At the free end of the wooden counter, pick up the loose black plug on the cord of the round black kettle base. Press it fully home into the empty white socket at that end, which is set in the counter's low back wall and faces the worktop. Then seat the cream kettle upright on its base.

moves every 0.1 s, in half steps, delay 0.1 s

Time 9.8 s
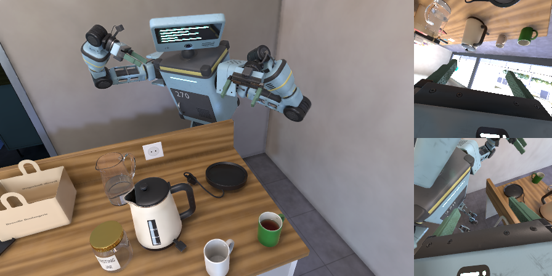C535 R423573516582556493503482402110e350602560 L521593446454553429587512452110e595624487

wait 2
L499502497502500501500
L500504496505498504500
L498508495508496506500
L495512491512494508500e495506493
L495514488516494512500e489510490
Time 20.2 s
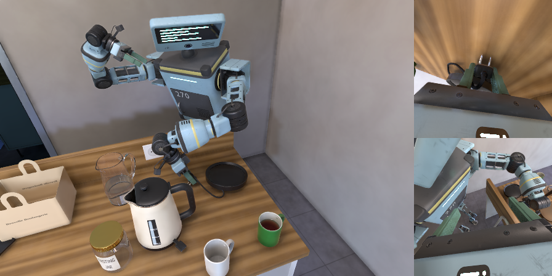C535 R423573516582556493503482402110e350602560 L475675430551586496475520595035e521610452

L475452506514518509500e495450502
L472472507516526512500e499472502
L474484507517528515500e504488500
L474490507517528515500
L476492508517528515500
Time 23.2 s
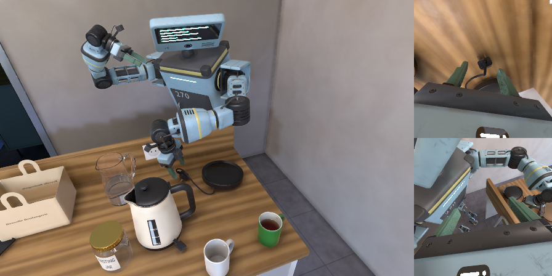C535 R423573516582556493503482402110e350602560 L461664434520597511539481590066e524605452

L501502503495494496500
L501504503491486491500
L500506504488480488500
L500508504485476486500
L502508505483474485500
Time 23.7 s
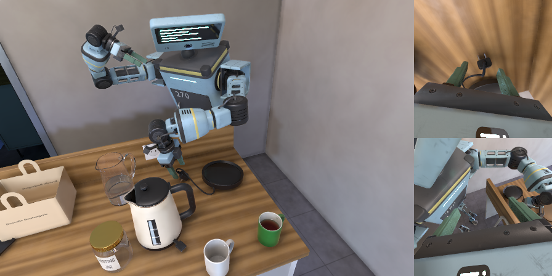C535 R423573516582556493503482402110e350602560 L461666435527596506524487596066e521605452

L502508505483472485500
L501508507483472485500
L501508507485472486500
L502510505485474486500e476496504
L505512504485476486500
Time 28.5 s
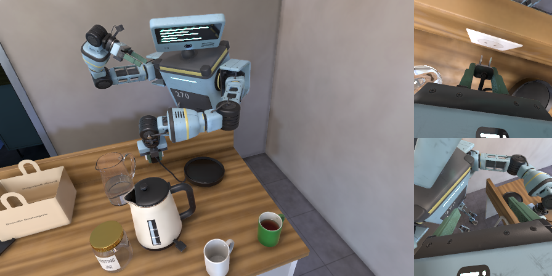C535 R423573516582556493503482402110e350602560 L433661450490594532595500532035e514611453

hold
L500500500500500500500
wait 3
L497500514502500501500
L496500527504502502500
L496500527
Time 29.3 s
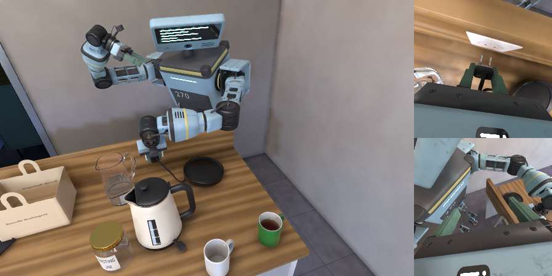C535 R423573516582556493503482402110e350602560 L433661453489594533595500531035e514612453

L495500520502500501500
L495500515
L495498515
L495498515
L494500517
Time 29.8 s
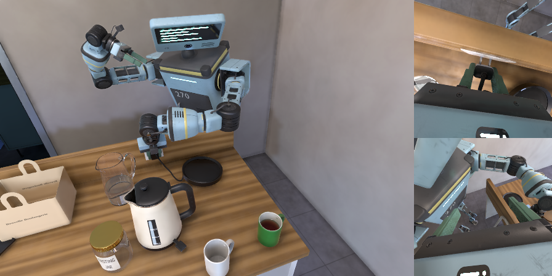C535 R423573516582556493503482402110e350602560 L432662458489594534595500531035e514612453

L493500519
L493500523
L491500527
L491500527
hold
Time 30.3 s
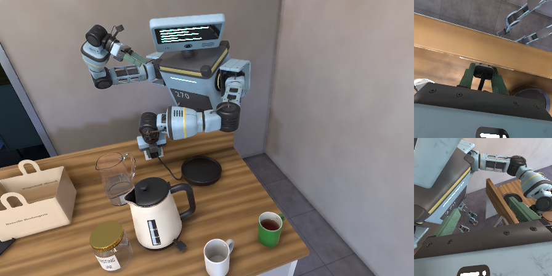C535 R423573515582556493503482402110e350602560 L431661459489594533595500532035e514612454

hold
hold
L493502523505504503500
L492502525507504503500
hold
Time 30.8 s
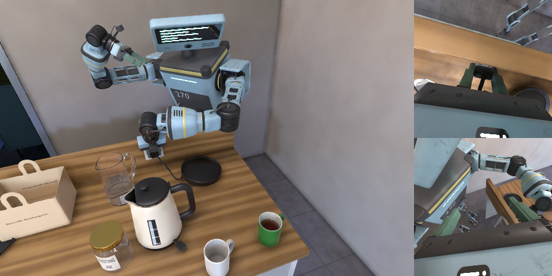C535 R423573515582556493503482402110e350602560 L431662460488593534595500532035e514613454

L492500525506504501500
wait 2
L491500527505504503500
L490502531
hold
L489502532
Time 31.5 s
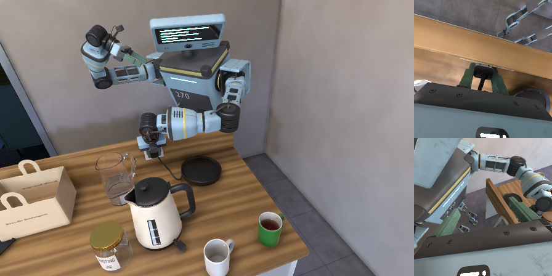C535 R423573515582556493503482402110e350602560 L431662460489593534595500532035e514613454

hold
hold
L494500517504504502500
L498498504502502501500
L501498498500500500500
L502498496
L503498495
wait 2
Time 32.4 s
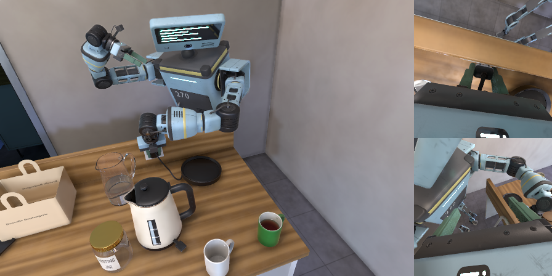C535 R423573516582556493503482402110e350602560 L431662460489593535595500531035e514613454

L499498506502500501500
L494500517504500502500
L492500525
L490502529505500503500
L489502532
L488502534
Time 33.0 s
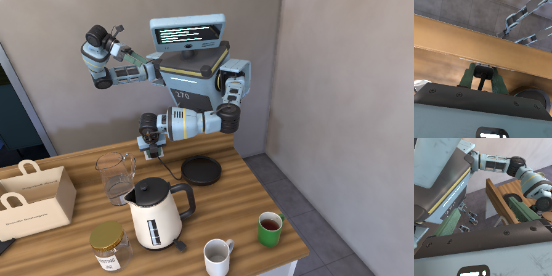C535 R423573515582556493503482402110e350602560 L431662460488593535595500532035e514613454

L487502536
L486502538
hold
hold
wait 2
L488502539
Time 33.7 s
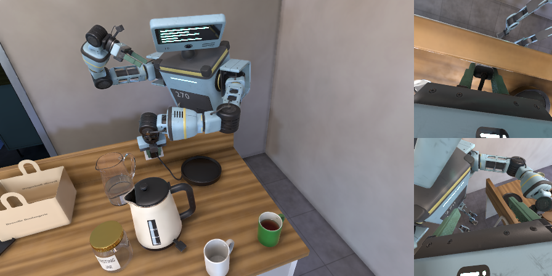C535 R423573515582556493503482402110e350602560 L431662460488593534595500532035e514613454

L487502540508504502500
L486502542
hold
hold
L484502546507506503500
L484500548
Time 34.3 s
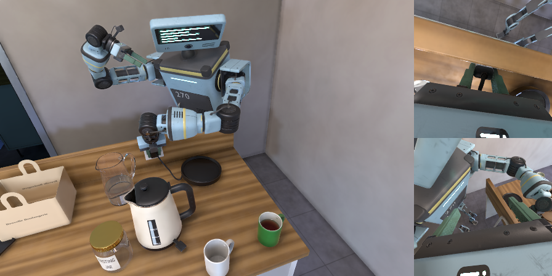C535 R424573514582556493503482402110e350602560 L431662460488593535595500532035e513613454

L484500548
hold
L484500548
L484500548508502502500
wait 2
L484500548508504502500
L485500544508506502500
L491500527505504503500
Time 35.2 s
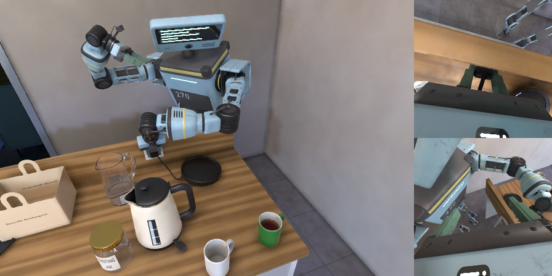C535 R424573514582556493503482402110e350602560 L430662461489593534595500531035e513613454

L497498510502500501500e500496500
L499498502
L502498496500498500500
L503498495
hold
hold
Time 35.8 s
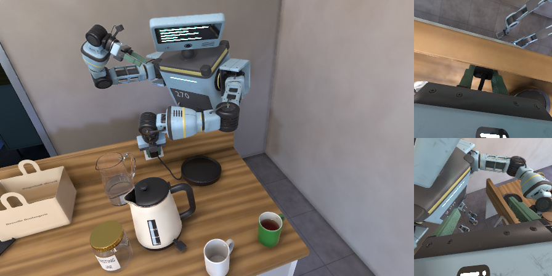C535 R423573516582556493503482402110e350602560 L430662461489593534595500531035e514613454

L503500495500498500521
hold
L502500496
hold
hold
hold
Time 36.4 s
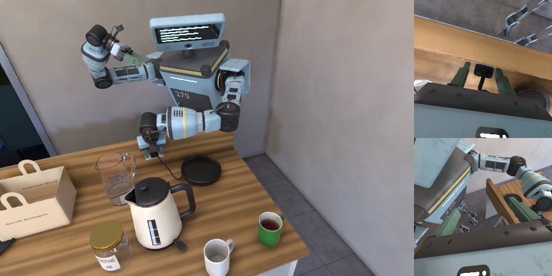C535 R423573516582556493503482402110e350602560 L431661460488593534595500532056e514613454

hold
L504476491
L510448478
L517424466498496499500
L521414457497490496500e505450498
L525412448495482493500e509444500
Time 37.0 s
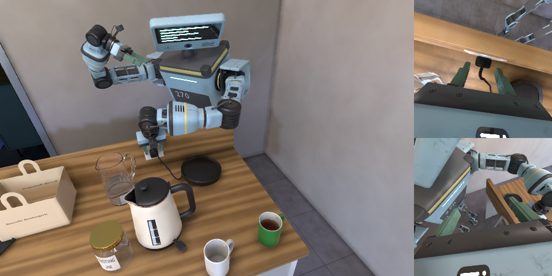C535 R423573516582556493503482402110e350602560 L433649454488594533594500534056e515605453

L528418442493474492500e513448502
L529430441491468491500
L528442442490466493500
L527458444490466493500
L526466446490466493500
